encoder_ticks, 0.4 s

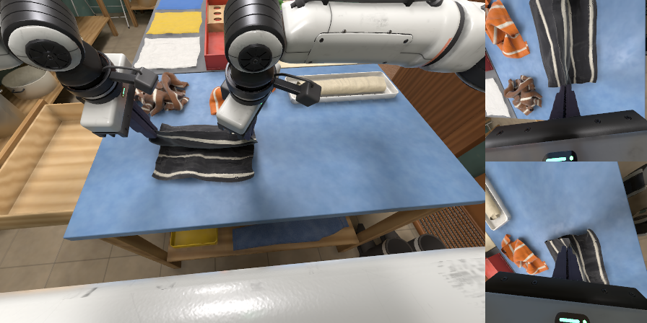R joints 94 22 -88 110 76 -93 -148, 453 -44 906, 31 -2 -95, -78 56 -27, 2. L joints 105 48 -101 117 82 -77 -24, 477 180 907, 32 -2 -95, -94 8 -32, 2. Torso joints 295. Base. Head -5 56. Camera 141 -6 1252, 56 -5 -83, -9 -100 0
3113,2294,1050,3301,2913,989,364,2,3242,2591,896,3385,2979,1166,1775,2,295,0,0,2048,1991,2685

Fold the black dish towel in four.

3082,2278,967,3417,2788,998,402,1,3182,2645,848,3529,2791,1208,1905,5,295,0,0,2048,1991,2685
